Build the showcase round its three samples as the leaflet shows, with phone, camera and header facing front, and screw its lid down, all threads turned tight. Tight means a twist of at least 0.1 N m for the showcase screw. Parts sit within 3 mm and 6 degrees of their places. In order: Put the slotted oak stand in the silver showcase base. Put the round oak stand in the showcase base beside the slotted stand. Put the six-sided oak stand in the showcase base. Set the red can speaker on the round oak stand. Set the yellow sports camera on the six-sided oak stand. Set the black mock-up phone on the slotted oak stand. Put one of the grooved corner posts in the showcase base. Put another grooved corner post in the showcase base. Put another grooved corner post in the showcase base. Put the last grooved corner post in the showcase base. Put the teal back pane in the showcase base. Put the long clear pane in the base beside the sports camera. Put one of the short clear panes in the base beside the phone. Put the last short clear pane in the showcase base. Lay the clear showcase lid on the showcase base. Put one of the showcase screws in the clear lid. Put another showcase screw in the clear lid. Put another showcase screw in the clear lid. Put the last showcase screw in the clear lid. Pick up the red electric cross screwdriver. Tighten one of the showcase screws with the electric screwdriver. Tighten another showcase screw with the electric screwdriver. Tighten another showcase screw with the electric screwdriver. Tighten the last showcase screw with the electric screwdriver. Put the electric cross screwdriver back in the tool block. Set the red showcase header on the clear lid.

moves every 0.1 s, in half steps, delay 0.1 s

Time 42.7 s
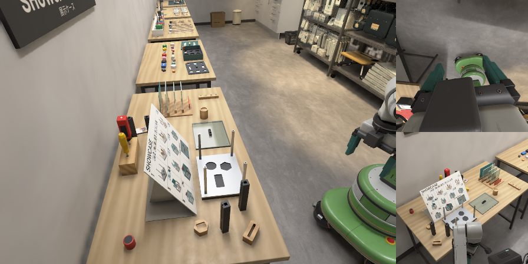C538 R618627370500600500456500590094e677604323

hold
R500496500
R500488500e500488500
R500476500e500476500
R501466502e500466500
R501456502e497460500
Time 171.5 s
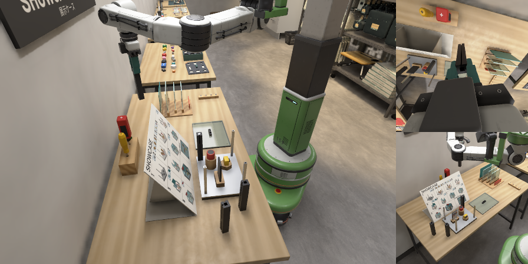C538 R429595484499600500453499588023e494546436

B471525501
B468528501
B465530500
B462533500
B460534500
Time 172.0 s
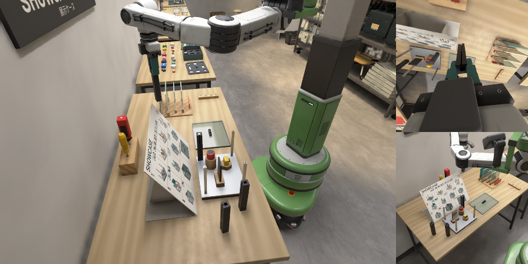C538 R451595478499600501453499588023e515546430

B459535500
B459536500
B459536500
B458536500
B459535500
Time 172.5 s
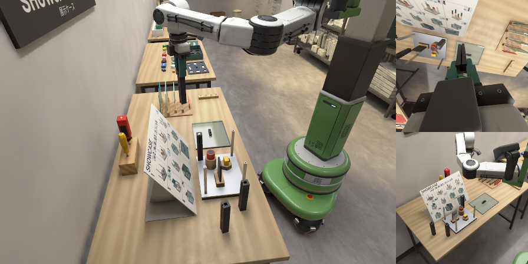C538 R480595470499600500453499588023e544546422

B461534500
B463533501
B465531501
B467528500
B470525500
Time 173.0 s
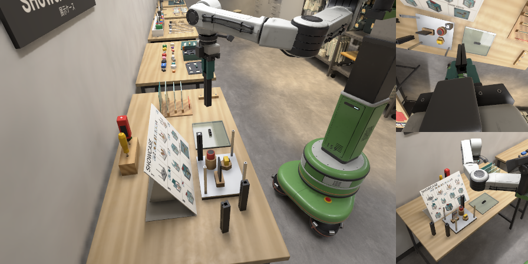C538 R507595463499600501453499588023e571546415

B474522500
B479519500
B483515500
B487511500
B491508500
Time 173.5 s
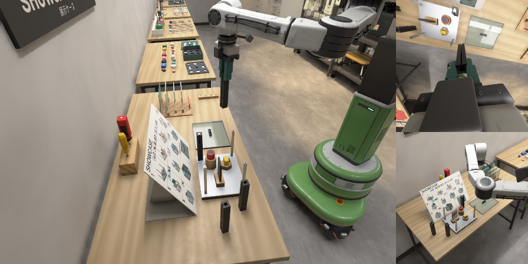C538 R522595459499600501453499588023e588546410

hold
hold
hold
hold
hold
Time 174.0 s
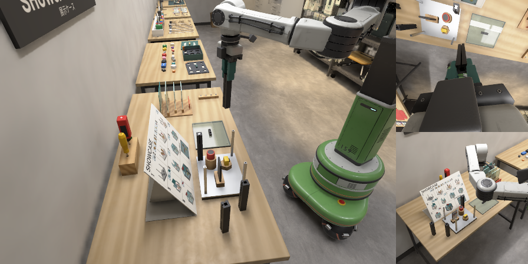C538 R524595458499600500453499588023e591546409

hold
R504506495500486500500
R509514489500472500500
R511518485500466500500
R510518483500464500500
R509520486500464500500
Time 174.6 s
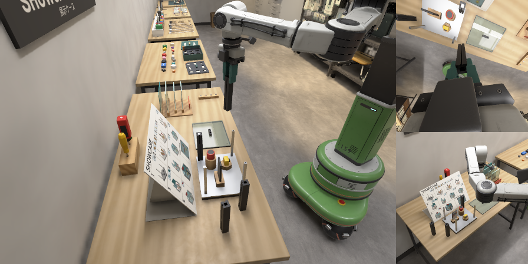C538 R525597456499600500439499579023e592548408

R509520486500464500500e513508491
R511520485500462500500e513506491
R510518483502462499500
R511518485502464499500
R511518485499464498500
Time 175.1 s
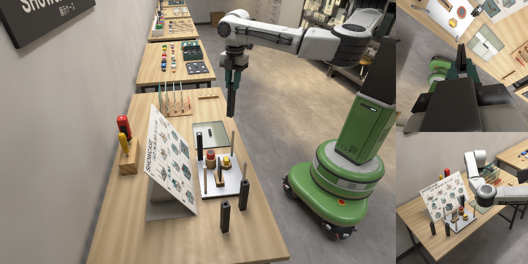C538 R528603452499600500416499554023e596551405

R509520486499464498500
R508520487500464500500
R507522490500464500500
R507522493500464500500e511512495
R505524494500464500500e509510496
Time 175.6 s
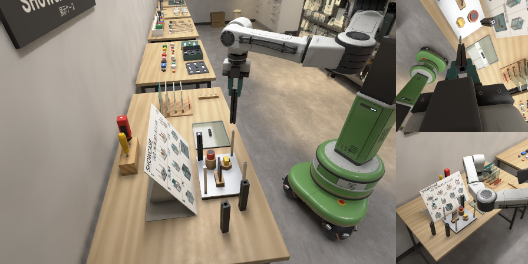C538 R530608449500600500403500523023e599556404

R504524495500464500500e506514498
R502522499500468500500e503516500
R500516500500474500500e501512502
R500508500500484500500e500502500
R500504500500492500500e500502500
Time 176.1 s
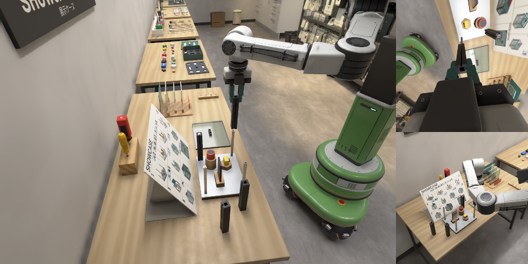C538 R531614448500600500400500493023e601559403

hold
hold
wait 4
R500502500
R500506500
R500510500
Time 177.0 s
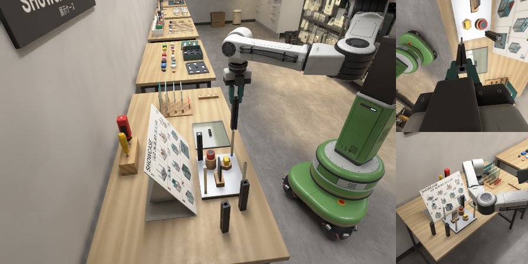C538 R531615447500600500401500490023e601559403

R500510500
R500508500
R500508500
R500508500
R500508500
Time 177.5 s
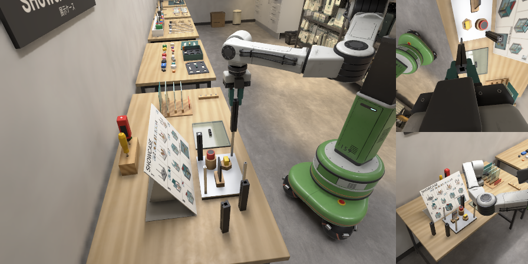C538 R531618447500600500401500490023e601561404

R502508499
R503508500
R500506500
R500502500
hold
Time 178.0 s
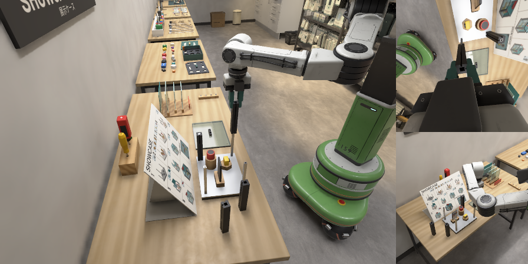C538 R531620447500600500401500490023e601563404

hold
R500518500
R500538500
R500552500e499522506
R501556502
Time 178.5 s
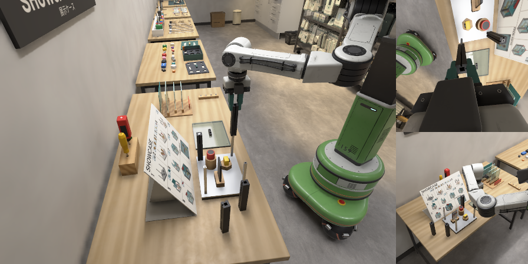C538 R531624447500600500401500490023e601565404

R500558500
R500558500
R500556500
R502556499e501526509
R502558499e501524509
